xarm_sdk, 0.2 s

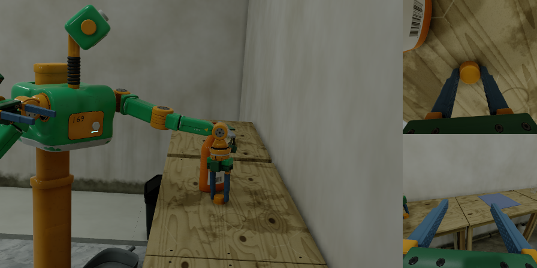R 319 -263 1161, 91 41 -7, 41 -91 -6, 80. L 474 305 859, 6 3 -100, 96 28 6, 39. Camera 1542 -920 1446, -67 70 -22, 71 70 6
right.set_servo_cartesian([318.6, -263.4, 1160.6, -140.4, -84.8, -15.3])
right.set_gripper_position(850)
left.set_servo_cartesian([474.2, 305.1, 858.6, 176.4, -0.8, 106.1])
left.set_gripper_position(412)

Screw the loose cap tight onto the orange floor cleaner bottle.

right.set_servo_cartesian([320.6, -257.0, 1158.4, -140.4, -84.7, -14.6])
left.set_servo_cartesian([474.2, 305.0, 866.4, 176.4, -0.7, 106.8])
left.set_gripper_position(310)
